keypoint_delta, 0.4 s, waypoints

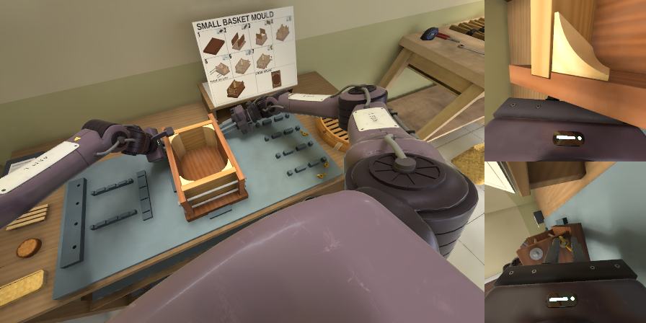R -86 567 541, -89 41 -19, 43 90 -5, 22. L -301 568 445, 4 84 55, 35 50 -79, 16. Base. Head -35 56. Camera 638, 0 83 56, 100 0 0

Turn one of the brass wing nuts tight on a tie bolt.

R496492493509537540503496484 L501501500494491513505507487 B500500500 E501500
